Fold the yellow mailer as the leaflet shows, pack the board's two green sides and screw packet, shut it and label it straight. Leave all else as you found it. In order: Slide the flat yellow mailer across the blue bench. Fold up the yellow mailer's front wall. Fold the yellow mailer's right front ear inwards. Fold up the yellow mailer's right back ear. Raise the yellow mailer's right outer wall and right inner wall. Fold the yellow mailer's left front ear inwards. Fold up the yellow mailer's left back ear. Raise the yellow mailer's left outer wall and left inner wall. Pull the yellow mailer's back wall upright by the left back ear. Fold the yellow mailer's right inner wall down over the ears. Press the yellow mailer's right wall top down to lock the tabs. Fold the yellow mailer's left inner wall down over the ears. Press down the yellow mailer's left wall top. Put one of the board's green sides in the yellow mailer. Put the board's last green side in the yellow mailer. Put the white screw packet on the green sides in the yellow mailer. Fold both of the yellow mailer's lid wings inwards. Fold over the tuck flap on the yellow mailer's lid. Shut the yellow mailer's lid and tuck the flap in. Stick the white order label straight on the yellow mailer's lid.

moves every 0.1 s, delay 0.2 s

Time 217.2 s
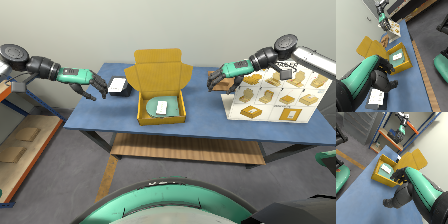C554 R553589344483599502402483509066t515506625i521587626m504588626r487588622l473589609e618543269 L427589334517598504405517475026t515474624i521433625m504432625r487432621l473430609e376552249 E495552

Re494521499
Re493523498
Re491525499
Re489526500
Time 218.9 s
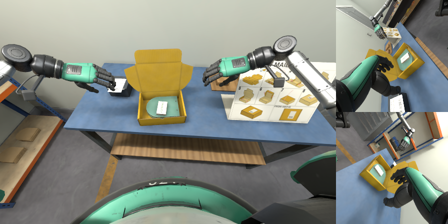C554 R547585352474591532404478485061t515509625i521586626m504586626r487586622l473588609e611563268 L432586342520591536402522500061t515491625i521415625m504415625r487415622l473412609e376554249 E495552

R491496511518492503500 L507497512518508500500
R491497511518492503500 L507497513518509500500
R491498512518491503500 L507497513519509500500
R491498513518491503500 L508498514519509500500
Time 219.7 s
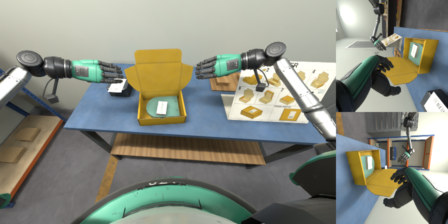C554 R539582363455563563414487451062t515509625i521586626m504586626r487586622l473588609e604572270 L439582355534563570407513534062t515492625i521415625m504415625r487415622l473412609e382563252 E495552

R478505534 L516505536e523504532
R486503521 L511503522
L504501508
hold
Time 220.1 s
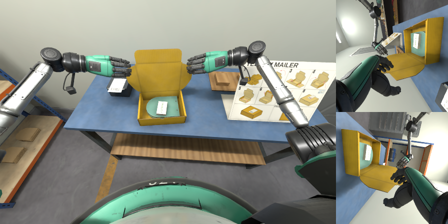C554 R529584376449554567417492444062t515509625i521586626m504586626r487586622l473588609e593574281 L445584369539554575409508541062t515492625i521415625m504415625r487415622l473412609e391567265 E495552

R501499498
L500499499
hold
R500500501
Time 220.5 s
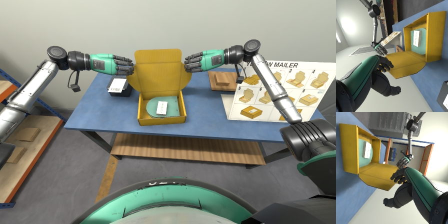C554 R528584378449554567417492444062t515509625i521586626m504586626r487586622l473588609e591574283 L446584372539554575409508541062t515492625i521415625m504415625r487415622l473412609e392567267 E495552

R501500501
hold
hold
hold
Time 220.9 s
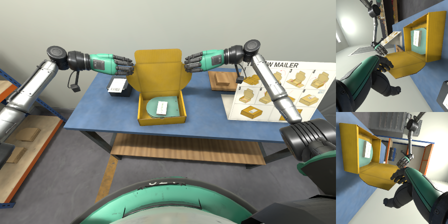C554 R528584378449554567417492445062t515509625i521586626m504586626r487586622l473588609e591574283 L447584371538554575409508541062t515492625i521415625m504415625r487415622l473412609e392567267 E495552

R487506501 L511507503
R475511501500501500500 L523513505
R471513501498501499500 L527514505497500501500
R476510499495500497500 L521509503494500502500
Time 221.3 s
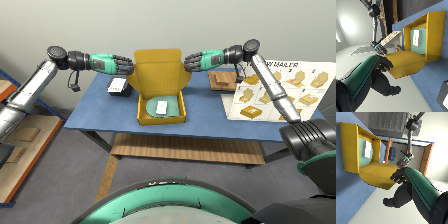C554 R528584379450554568417492445062t515509625i521586626m504586626r487586622l473588609e590574283 L447584372538554575409508541062t515492625i521415625m504415625r487415622l473412609e393568267 E495552

R485504497490500494500 L513503499489500504500
R493499495486500492500 L507499495484500506500
R496497494483500491500t501508501i500499500m500498500r500495500l500496500 L505497494481500506500t500494500
R496497494482500492500t500517500i500495500m500496499l500495500 L504497495481499505500t500491500
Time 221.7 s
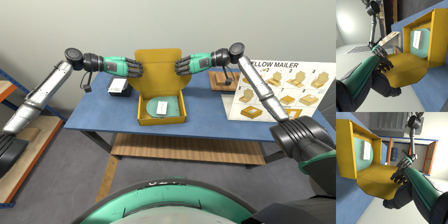C554 R518589379452558565416492446066t515505624i521585626m504586626r487586622l473588609e586575286 L456589373537559572409509540066t515496624i521415625m504415625r487415622l473412609e397568272 E495552

R496497494481502494500t500526499i500490500m500494499 L505497494481498503500t499490501
R496496493480504497500t500528498i500490499 L505496492481497500500t499489501
R495496491480505499500t500520498i500492499m500495499r500498500l500497500 L506496492481495498500t499489501e504491509
R495497491481506500500t500510499i500495499m500494500r500493500l499493500 L507496492481494496500t499488500
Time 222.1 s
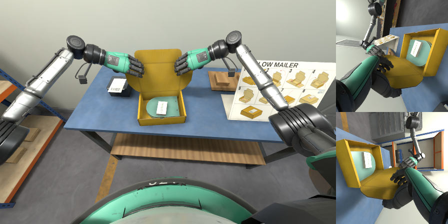C554 R518589376461579547414488450058t517508624i521581626m504582625r487582622l473584609e584569292 L456589370530579553407512535067t516497624i521415625m504415625r487415622l473412609e399563277 E495552

R495497491482507502500t500504500m500494500r500490500l498490500 L508497492482494494500t499488500
R494498492482508505500t501502500i500500501m500497500 L509497492483493492500t500494500i500502500m500501500r500504500l499505500
R493499492483509508500t501501500i500502501 L509498493486492490500t501498500i500499500m500499500r500499500l499500500
R492500492485509510500t502501500 L510499493488491487500i500499500r500499500
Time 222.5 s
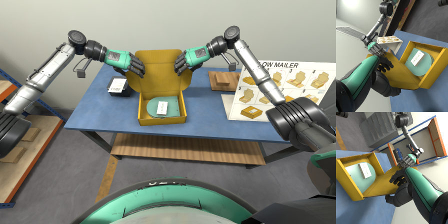C554 R516588372464589528411476462039t514520624i521572625m504575625r487576622l475579609e582567295 L459589367532589533406525523063t514493624i521415625m504415625r487415622l473412609e401560280 E495552

R492502493489510513500t503501500i500502500m500501501 L511501494492490485500i500499500m500499500
R491503494492511515500i500502500 L512503495495490484500t503496501
R489504494496511516500t505502500 L513503496500490484500t504495501
R487504495501511516500t504502500e504523476 L514504496504489484500
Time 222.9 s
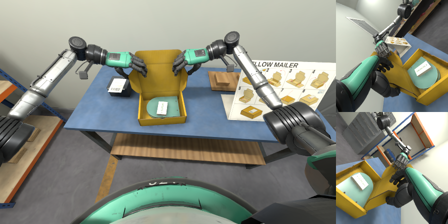C554 R513587369454587516412457479044t511516624i521574626m504575625r487571622l475574609e581571292 L462588364543587523410543506065t513494624i521415625m504414625r487414622l473412609e400564278 E495552

R484505496507511514500i500501500 L515504498509489486500t504495501
R483505497511511512500t503502500 L516505499513489490500
R483505498514509509500 L517504501516491493500t503496500e504520481
R485504500516508506500m500501500 L516505502516493496500
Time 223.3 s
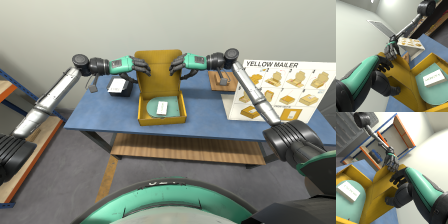C554 R508588367440576525421440491046t513514624i521576626m504575625r487571622l474573609e582580283 L468589363555576534420560496063t514492625i521415625m504414625r487414622l472412609e399573269 E495552

R490502501511505503500t501501500i500503500m500504500r500508500l500509500 L511503502511496498500
Rt500495500i500508500m500509500r500512500l500513500 L505501501505498499500
Rt500493500i500508500m500509500r500512500l500514500
Rt500493500r500508499
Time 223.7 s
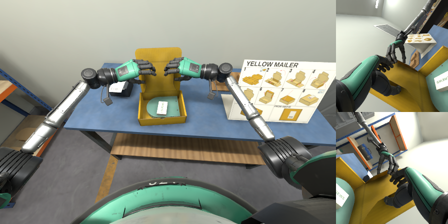C554 R502589367437564544425435488047t515514624i521577626m504576625r487571622l473573609e580587276 L474590365555564553424565500061t516491625i521415625m504414625r487414622l472412609e401580264 E495552

Rt500495500l500503500 Lt500498500
Ri500501500
Rr500501500
Lt499498500
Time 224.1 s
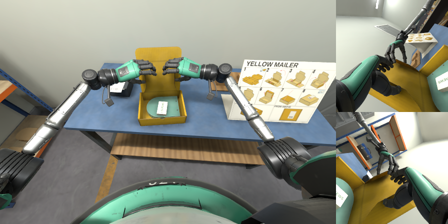C554 R502589367437563545425435487063t515507624i521585626m504585625r487585621l473588609e580587275 L474590365555563555424565501061t517491625i521415625m504414625r487414622l472412609e402580263 E495552

Rt500501500
R500500499 L499500499499501500500t499499500
R500499494493499501500t500502500 L493498497493503501500
R500498489486498501500 L488496494486506502500
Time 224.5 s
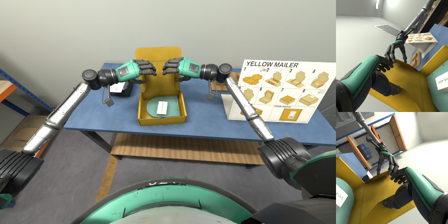C554 R502589367437563545425435487065t515506624i521585626m504585625r487586621l473588609e580587275 L474590365555563555424565501061t516491625i521415625m504414625r487414622l472412609e402580263 E495552

R496499486483500503500 L487496493481506501500
R493500486484504505500t500503501 L490497492480505499500
R489503487487509508500t500502500 L493497491480504498500t499499500
R486504488491512510500t500501500 L495495491481503498500
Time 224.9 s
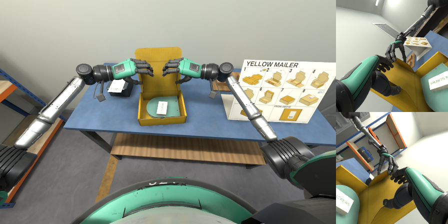C554 R501589363436568534427432497063t515507624i521585626m504585625r487586621l473588609e582587275 L470589362557572540423564495062t515491625i521415625m504414625r487414622l472412609e399576266 E495552

R483504489493514511500 L500491494483497499500
R483503493493514510500 L503486498486491501500t500501500e487486499
R485504501495511508500 L507480502491485503500
R488505510497508505500 L510478504495482504500
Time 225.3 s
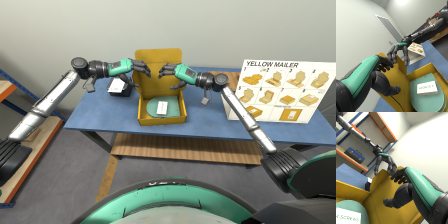C554 R495591358432565534437424519062t515509624i521585626m504585625r487586621l473588609e581591267 L469588358560578518425563479061t515490625i521415625m504414625r487414622l472412609e397572268 E495552

R491506517 L513477505497481505500
R494505519 L514476506497480505500
R497503513500500500500 L515476507497480505500
L515476507498481504500
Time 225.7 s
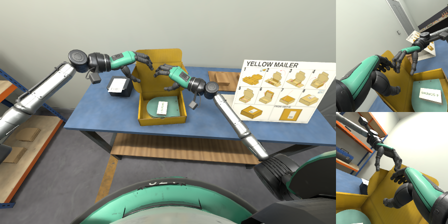C554 R490593362431562539446421530062t515508624i521585626m504585625r487586621l473588609e576594265 L472580360550583524429555456062t515491625i521415625m504414625r487414622l472412609e391565267 E495552

L515476507498481504500
L515476507498480505500
L514476510497479505500
L514478515498480505500
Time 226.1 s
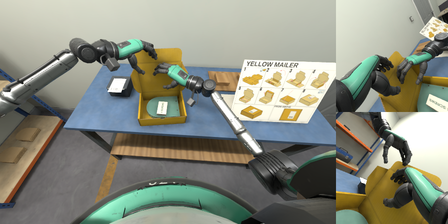C554 R489593365431562539446421530062t515508624i521585626m504585625r487586621l473588609e574594267 L477570363537587533441549436062t515491625i521415625m504414625r487414622l472412609e389556271 E495552

L511485526498483504500
L507496534499487503500
R500500500 L503514526
L500527513
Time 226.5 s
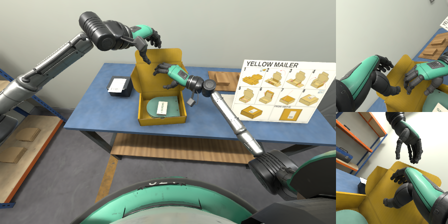C554 R489593365431562539446421530062t515508624i521585626m504585625r487586621l473588609e574594268 L482562370522590538457543421062t515491625i521415625m504414625r487414622l472412609e398555282 E495552

L499523503
L499509500
hold
hold
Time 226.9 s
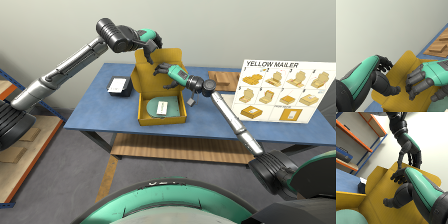C554 R489593365431562539446421530062t515508624i521585626m504585625r487586621l473588609e574594267 L483569377518591538461542418062t515491625i521415625m504414625r487414622l472412609e403558284 E495552

hold
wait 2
R500499499
hold
hold
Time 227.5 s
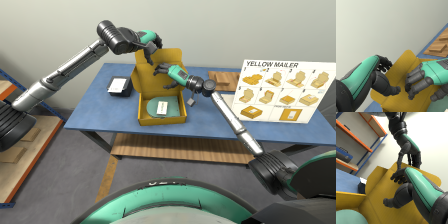C554 R489593365431561539446421530062t515508624i521585626m504585625r487586621l473588609e574594267 L483569377518590539461543418062t515491625i521415625m504414625r487414622l472412609e403558284 E495552

hold
R500500504 L499502500500499500500
R500501508 L498504499500498500500
R500501510 L500504494499497500500
R500502510 L502501490499496500500
R500503506 L504500485499494501500
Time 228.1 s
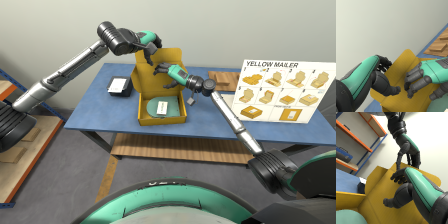C554 R489593366431561539446421530062t515508624i521585626m504585625r487586621l473588609e573594268 L483570377518590539462543418062t515491625i521415625m504414625r487414622l472412609e403558283 E495552

R500505503l497500500 L505500483499492501500
R499508501l495499500e500499501 L506501482499491500500i501504500
R499511501 L506503482499491500500i501506500
R500514501l494498501 L507506483499492500500i501508501
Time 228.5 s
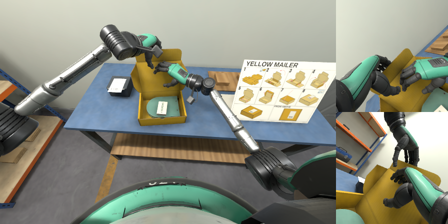C554 R489594368431561539447421529062t515508624i521585626m504585625r487586621l476589609e572594270 L483570373514591539468541415064t515491625i520411625m504414625r487414622l472412609e403560283 E495552

R500515501l493496502 L507509484498492501500i501510501
R500515501 L507513485498492501500m500502500
R500515501l492497502 L507518486498492501500i501511500m500503500
R501515501l492497501 L506523488500494500500i501511500
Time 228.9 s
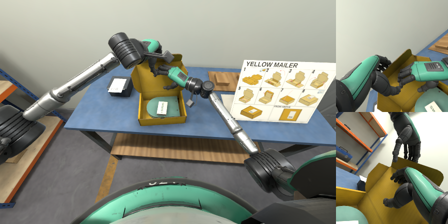C554 R489598368431560540447420528062t515508624i521585626m504585625r488587621l477590608e571595269 L485572366509591539481540410066t515491625i521409625m504412626r487414622l472412609e406563283 E495552

R502515498l492497501 L504525491501497500500i501511500m500504500e500510493
R507514482l492497501 L503523496502500500500i501510500m500504499e497508493
R515510464 L501519500503500500500m501505499e497507493
R524501455l498500500 L501517502503500500500
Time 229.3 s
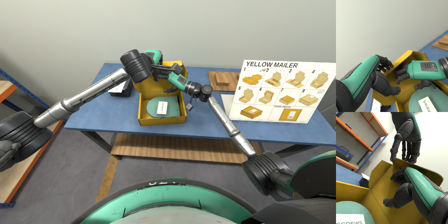C554 R489603367431561540446421529062t515508624i521585626m504585625r487586621l474588609e570596267 L486579361505591541490541410063t515491625i522416626m504412626r487414622l472412609e407568281 E495552

R531492457l503501499 L501516503503500500500i499500500
R538487465l504502499 L501516504503501499500i499494500
R543485474 L500516505502501499500i499493500
R548484483e530487477 L499515507502500500500i500494500m500502501
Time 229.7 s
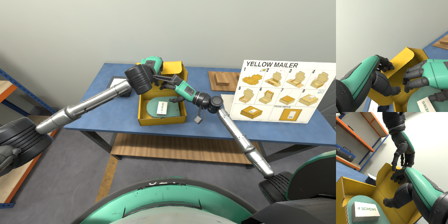C554 R498604351432561539446421530062t515508624i521585626m504585625r487586621l469586610e580597251 L487584362505588547490547412058t515491625i522422625m504415624r487414622l472412609e407570279 E495552

R549483492499499500500e528485486 L499514507501500500500
R543479507498497497500 L500509505
R534475521496496493500 Lm500500501
R523473535495495490500 L500503502
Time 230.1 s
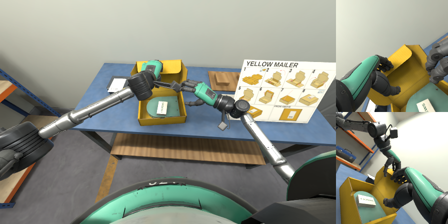C554 R517597343432562539446421530062t515508624i521585626m504585625r487586621l472588609e592592241 L486589364506586550490551414061t515491625i521415625m504416625r487414622l472412609e407572277 E495552

R514473542494494488500 Lm500499501
R509476541494495489500
R507480533495496490500
R504488519 Lm500499501
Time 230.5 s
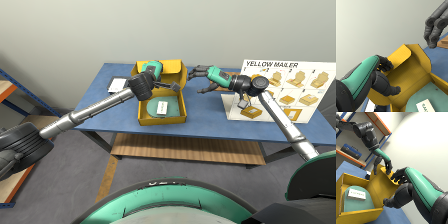C554 R527589352436570532437429531062t515508624i521585626m504585625r487586621l472588609e600583257 L486590364506586550490551414061t515491625i521415626m504416625r487414622l472412609e407572277 E495552

hold
hold
hold
hold
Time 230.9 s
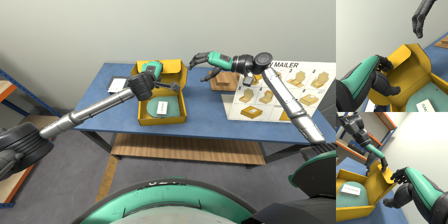C554 R530582363443579524428438531062t515508624i521585626m504585625r487586621l472588609e600577269 L486590364506586550490551414061t515491625i521415626m504415626r487414622l472412609e407572277 E495552

R495493514499503498500t500497500i500503500m500503500r500503500l500502500 L501490494496500500500t500503500i500497500m500497500r500497500l500498500
R490485528498506496500t500492500i500508500m500508500r500508500l500506498 L501476490493501501500t500509500i500491500m500490500r500492500l500494498
R486478539497508495500t500486500i500514500m500514500r500513500l500510496 L500462496492502501500t500514500i500486500m499483499r500486500l500489496e499480515
R485479541497509494500 L496456505493504501500m499482499r500489500e498474517
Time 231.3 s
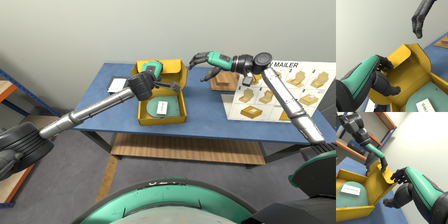C554 R529581365444579525428439532063t515508624i521586626m504586625r487586621l472589609e600576271 L486589363506587549490549413062t515492625i521415626m504415626r487414622l472411609e407572277 E495552

R482486536498508495500l500506498 L487460514496509500500m500490499
R481496526499506497500r500502500 L477469518499514500500m501500500
R480509514 L468479520502516499500m501504500
R482517505 L464485521504517498500m500504500
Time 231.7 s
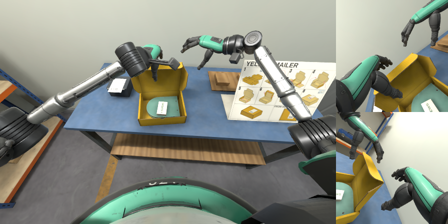C554 R524574380453584527428446543090t515495624i521599626m504599625r487599622l472599605e593570284 L485573364508591540484541410092t515506625i521401626m503396625r487401622l472401605e405563282 E495552

R485526497500502500500 L462489521505518497500
R490527493 L462490521505518497500
R494519493 L462490520505518497500
R498507497 L463492520505517497500
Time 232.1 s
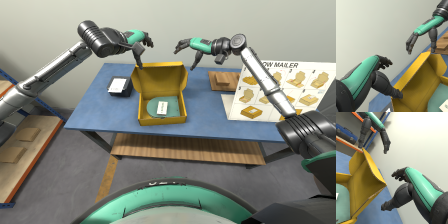C554 R517580384455585528428447545091t515494624i521600626m504599625r487600622l472599605e589572287 L472566372519589541463545418091t515506624i521401625m504400625r487400622l472401605e394556277 E495552

L469505516504517497500
L478521511504517498500
L491537504502514498500
L502545498501511499500
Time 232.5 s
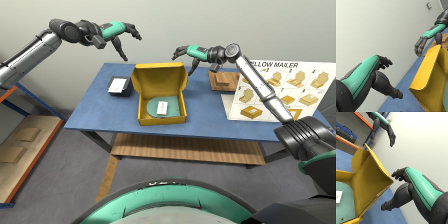C554 R515585382455585529429447546091t515494624i521600626m504599625r487600622l472599605e588575285 L457564380532586540446551433091t515506624i521401625m504400625r487400622l472401605e389552273 E495552

L508544493
L509535491
L506520493
hold
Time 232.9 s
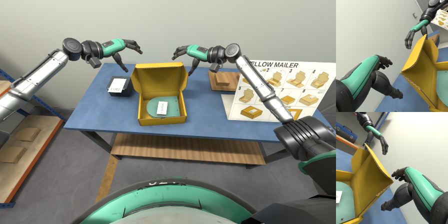C554 R515585382455585528429447546091t515494624i521600626m504599625r487600622l472599605e588575284 L456580380540585536438553443091t515506624i521401625m504400625r487400622l472401605e392561272 E495552

hold
hold
R495502491 L508502492e495497497
R489504483500499500500 L515503484500501500500
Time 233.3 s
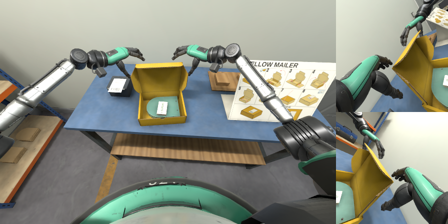C554 R515585382455585528429447546091t515494624i521600626m504599625r487600622l472599605e588575285 L458586378539585536437553443091t515506624i521401626m504400625r487400622l472401605e393563271 E495552

R486504480 L517503482
R487502482500499500500e506501493 L515502484500501500500
R488503484500497500500 L515504486500503500500
R489505483500494500500 L515505485500506500500
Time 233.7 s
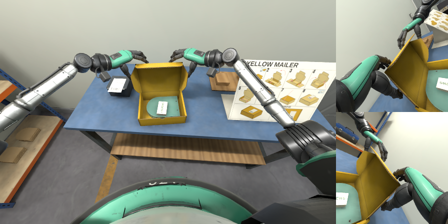C554 R511586376455585528428447545091t515494624i521600626m504599625r487600622l472599605e590576282 L463587373540585536437553444091t514506624i521401626m504400625r487400622l472401605e391562269 E495552

R491508479500489500500 L513508480500510500500t502499500
R494512474500486500500t502502501 L510512476500513500500
R497517471500484500500 L508517472500516500500
R499520470500483500500 L506519471500517499500t503498501
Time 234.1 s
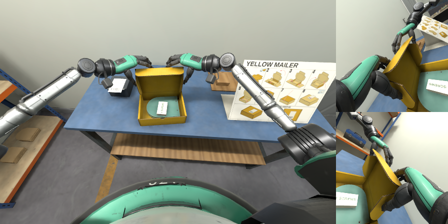C554 R507589368453585523424447537091t514493624i521600626m504599625r487600622l472599605e591577280 L469589365543585531431553450091t513507624i521401626m504400625r487400622l472401605e390564267 E495552

R500522471500484500500 L504521471500517499500
R500522472500484501500t501504501i500498500m500499500r500496500l500498501 L504523471500516500500t503497501
R500523473499485500500t501507501i500495501m500498500r500495500l500496502 L504524473500515500500
R501524474499486500500t500512502i501494501m500497500 L504524474499514500500e503507496
